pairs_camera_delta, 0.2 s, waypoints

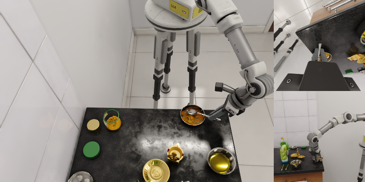R 294 98 840, -30 46 84, -50 67 -55, 7. Camera 1677, -8 -59 -80

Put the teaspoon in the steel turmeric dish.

position x=+0 y=+0 z=+0 grip=+17
